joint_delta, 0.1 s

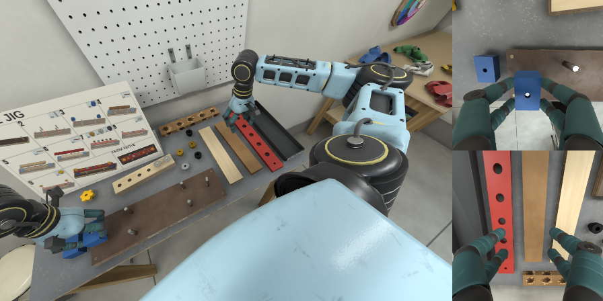R joints 63 82 -67 113 85 -88 -50, 412 -372 121, 0 0 -100, 16 99 0, 63, tips 19 -40 131, 19 40 131, -19 40 131, -19 -39 131. L joints 106 54 -119 123 -91 72 -35, 391 189 95, 0 0 -100, -20 -98 0, 33, tips 19 24 131, 19 -25 131, -19 -25 131, -19 24 130. Torso joints 686. Base. Camera 108 -47 575, 43 -37 -82, -64 -76 0

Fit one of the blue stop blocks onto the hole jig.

R500500500500500500500501t500500500i500500500m500500500r500500500 L491497495497489491502485t500490498i500516495m500516495r500484496 B500500500
